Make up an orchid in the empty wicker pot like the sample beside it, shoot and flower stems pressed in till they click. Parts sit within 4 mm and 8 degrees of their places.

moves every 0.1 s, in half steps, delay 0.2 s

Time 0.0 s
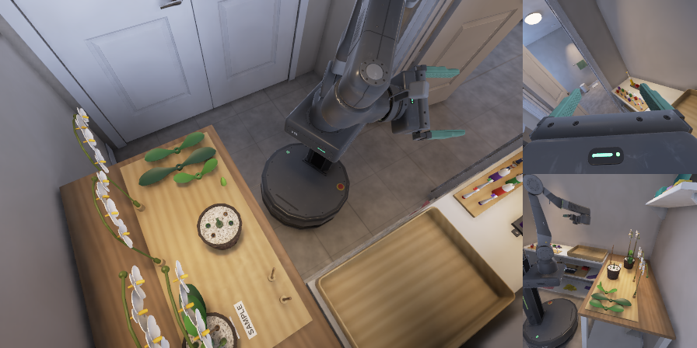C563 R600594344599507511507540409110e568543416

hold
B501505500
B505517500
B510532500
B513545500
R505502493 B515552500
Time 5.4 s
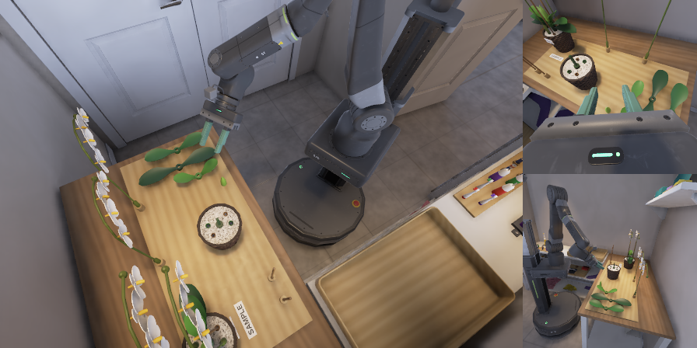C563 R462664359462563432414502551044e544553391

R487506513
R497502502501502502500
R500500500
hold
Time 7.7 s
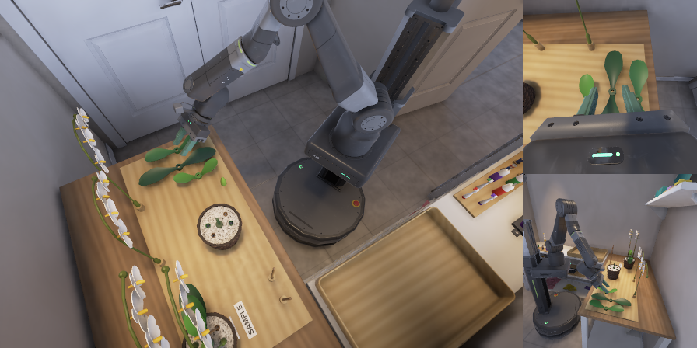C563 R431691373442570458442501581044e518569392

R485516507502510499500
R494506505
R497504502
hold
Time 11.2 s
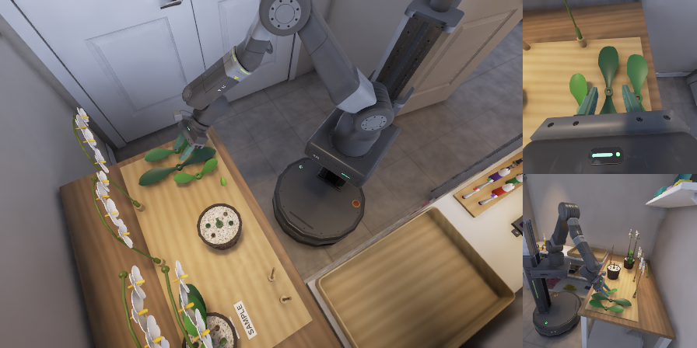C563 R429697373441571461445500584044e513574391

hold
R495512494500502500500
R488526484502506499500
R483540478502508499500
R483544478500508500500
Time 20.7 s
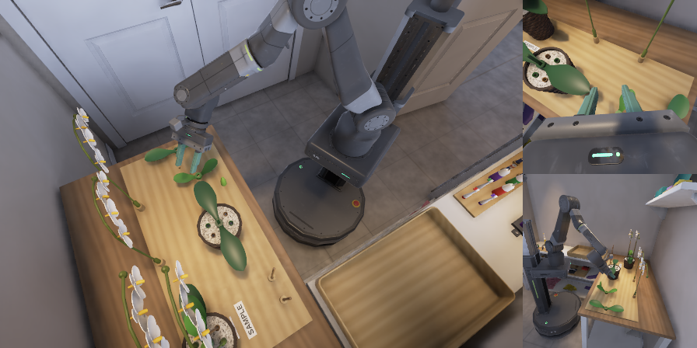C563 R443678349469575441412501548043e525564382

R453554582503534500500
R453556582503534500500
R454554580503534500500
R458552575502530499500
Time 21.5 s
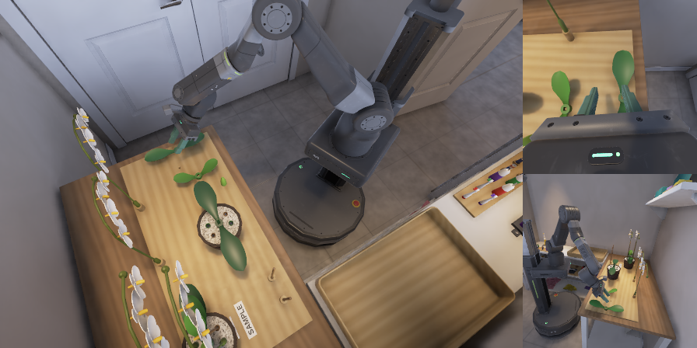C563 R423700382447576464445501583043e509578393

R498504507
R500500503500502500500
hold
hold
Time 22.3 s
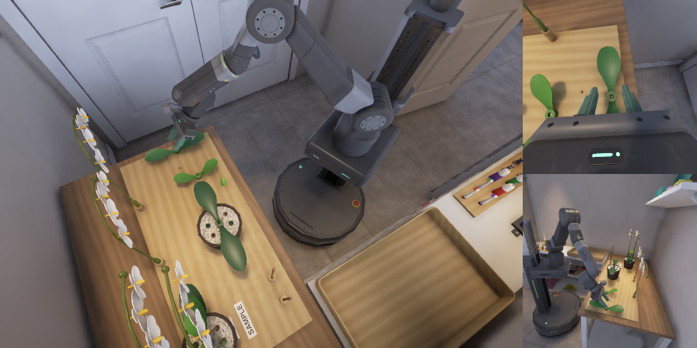C563 R420703387444577468451500587043e506581394

R500540500
R500530500
R500520500500500500460
R503510500500500500460
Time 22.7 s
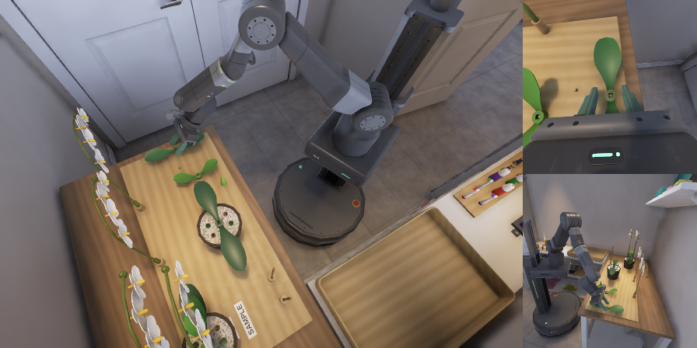C563 R420711387444576468451500587043e502586395

R503506500500500500460
hold
R503498500500500500460
R503496500500500500477
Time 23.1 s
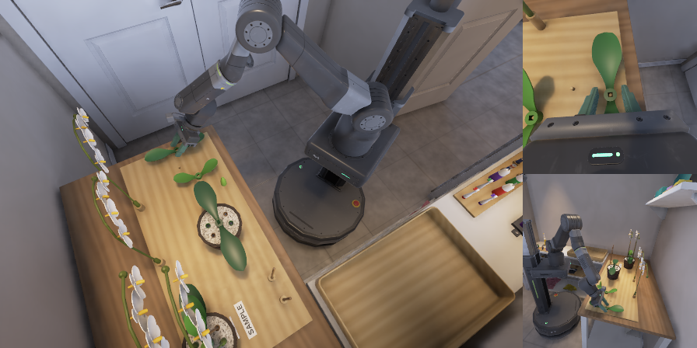C563 R420714387444576468451500587030e501588395

hold
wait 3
R503478500
R505456496500498500500
R515440480500492500500
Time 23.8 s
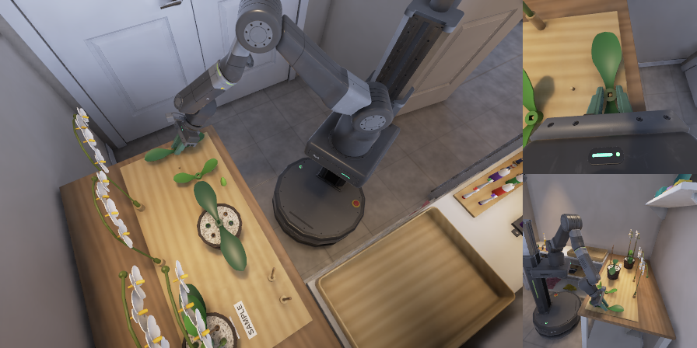C563 R420714387444576468451500587022e501588395

R527436463500486500500
R539434443500476500500
R549434427500470500500
R553434419498466501500
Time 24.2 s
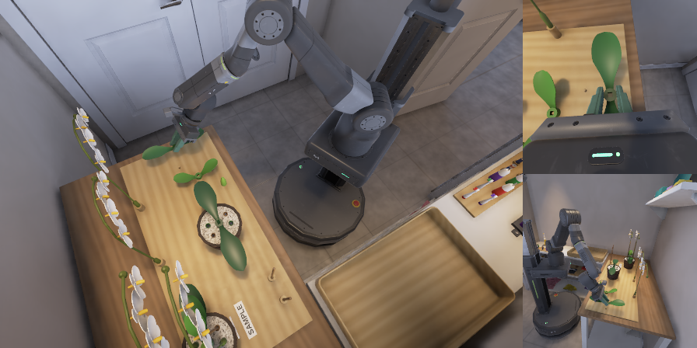C563 R422703383446576465446500584022e507580393

R555434418498466501500
R556434419500466500500
R554434421500466500500
R556436419500464500500
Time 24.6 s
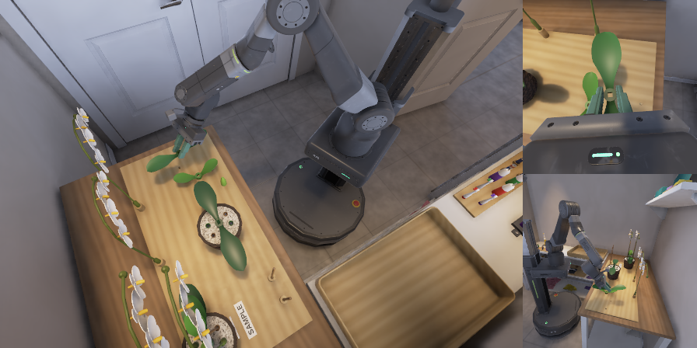C563 R433689366455576454428500570022e517570387

R556440419500464500500
R554448421500462500500
R552460425499460498500
R547472431499460498500
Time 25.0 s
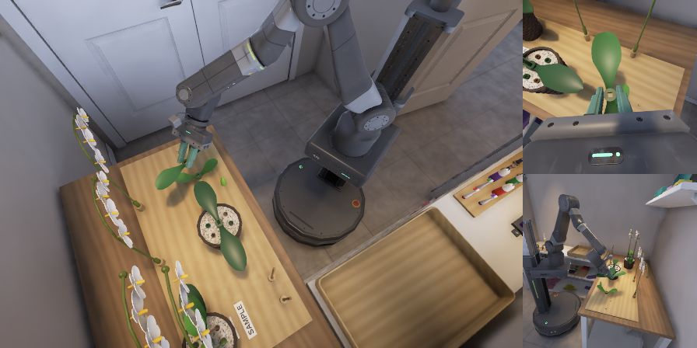C563 R446675347470576443411499546022e530561380

R544482437500462500500
R543490442498462501500
R542496446498462501500
R538500449500462500500
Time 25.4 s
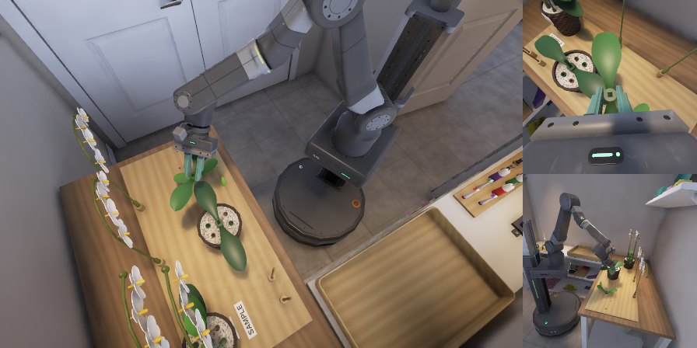C563 R454670334485577438403500522022e531560377

R539502446500462500500
R540502448500460500500
R541502449500460500500
R538500449500462500500
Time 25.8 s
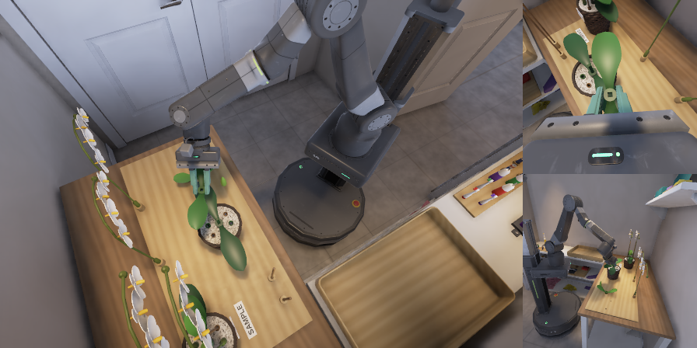C563 R462670323503577436400499494022e530562372

R538502452499464498500
R535500457499466498500
R530500463500472500500
R521500475500480500500
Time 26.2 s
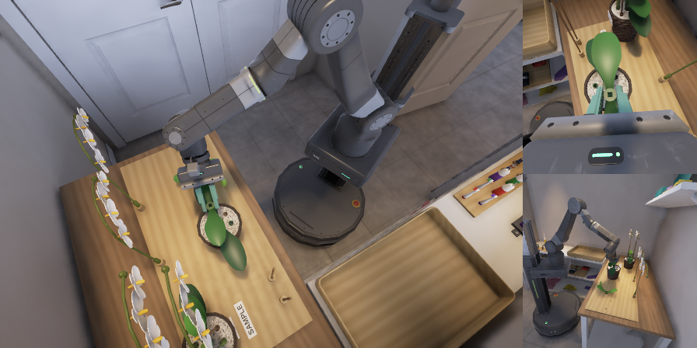C563 R471671311524576440407500463022e527566363

R514498486500488500500
R508498494498494501500
R505498496
R504500499500498500500
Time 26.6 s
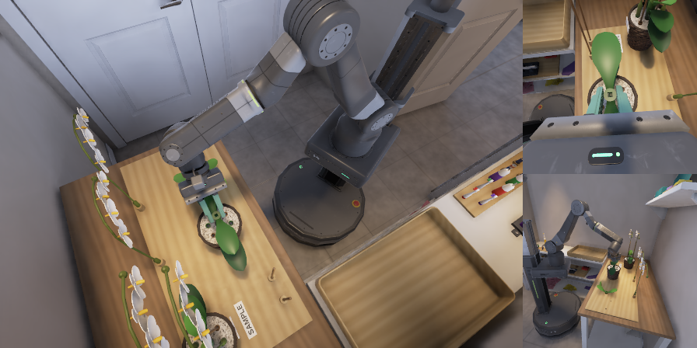C563 R474671306531576443412500452022e527568361

R503500500
hold
hold
R501504502500502500500
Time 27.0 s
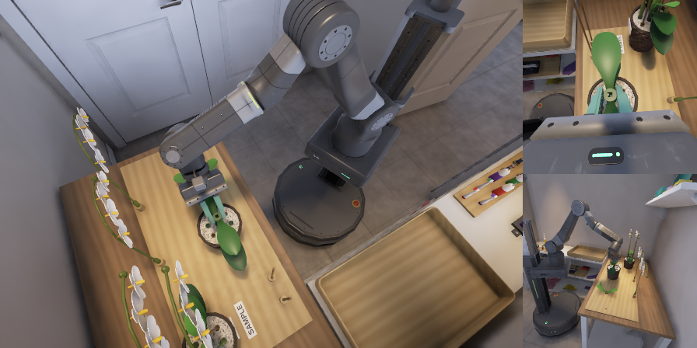C563 R475671305532576444413500450022e527568360

R500512500
R500518500500502500500
R500522500
R501530502
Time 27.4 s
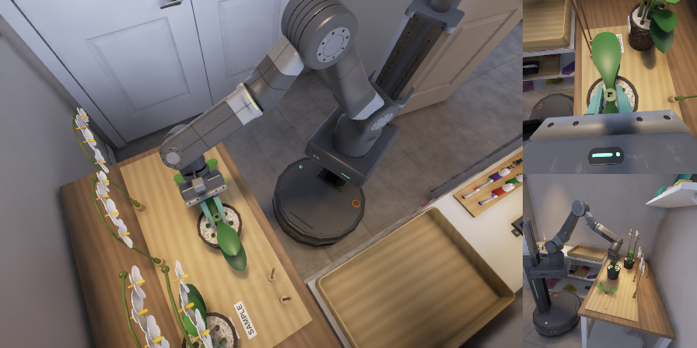C563 R474673305532576444413500451022e526569360

R503536500
R503532500
R503520500
R504508502
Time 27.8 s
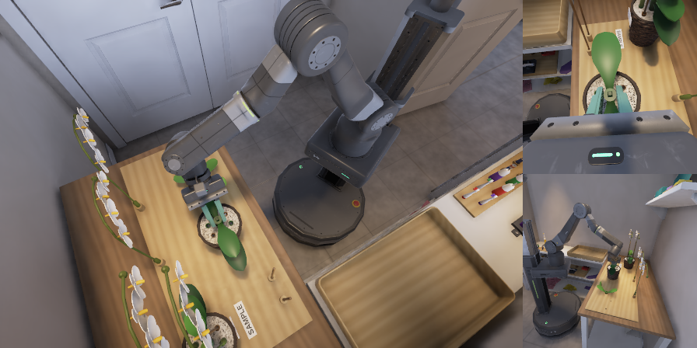C563 R474680305531576443413500451022e523571359

hold
R503498500
hold
R503498500500500500521
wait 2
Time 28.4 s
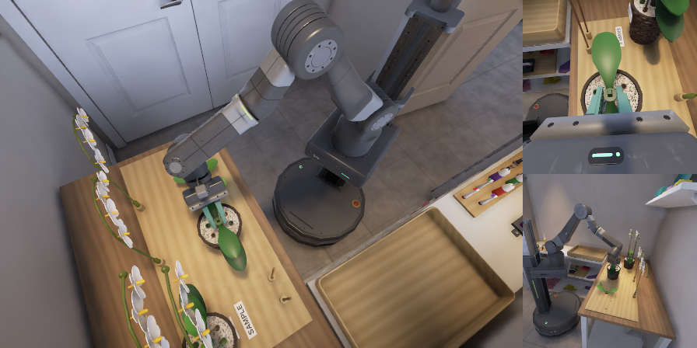C563 R474682305531576443413500451022e522573358

hold
hold
hold
hold
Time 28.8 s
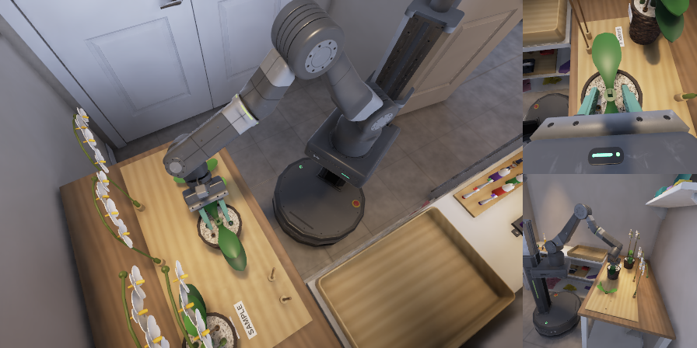C563 R474682305531576443413500451043e522573358

hold
R503478500
R501456502
R499434508501504502500
R493428516503510500500
R485448532504522499500
R475478548504532499500
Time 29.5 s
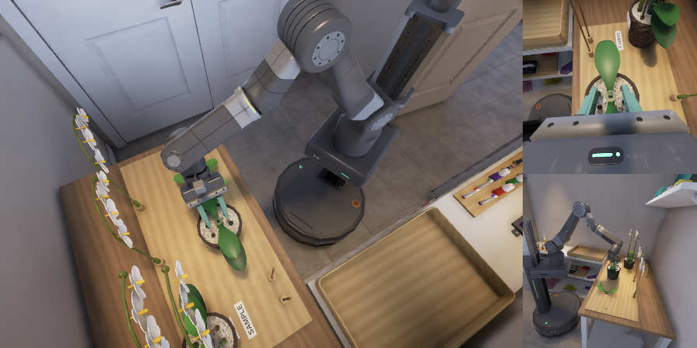C563 R474674306530577443412500452043e525569360

R470496555506536501500
R468502556506536501500
R470504555506536501500
R471504557506536501500
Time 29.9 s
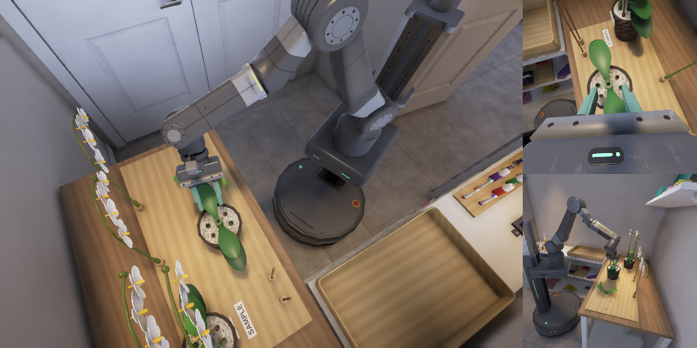C563 R468667315519578441404501471043e530564367

R469500558506536501500
R471502557506536501500
R469502558507538499500
R471502559507538499500
